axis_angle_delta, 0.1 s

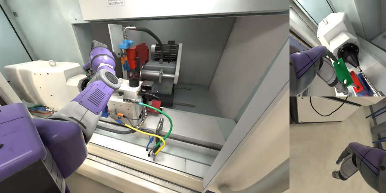R 60 -372 640, -48 4 -88, 68 -62 -39, 13, tips 14 27 125, 15 67 125, 6 43 74, -10 40 66. L 372 722 1210, -2 2 -100, 34 -94 -3, 60, tips 14 6 124, 15 -94 126, 7 -45 63, -10 -43 55. Base. Head 37 31. Camera 77 55 1456, 68 52 -52, 60 -80 0

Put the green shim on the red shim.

right position: 0.0 0.0 0.0; gripper: 1.3; thumb: 0.0 0.1 0.0; index: 0.0 -0.1 -0.1; middle: 0.0 0.0 0.0; ring: 0.0 0.0 0.0
left position: -0.2 0.1 -0.3; gripper: 4.5; thumb: 0.1 -1.9 0.3; index: 0.1 1.8 0.1; middle: 0.0 0.0 0.0; ring: 0.0 0.0 0.0
base: 0.0 0.0 0.0
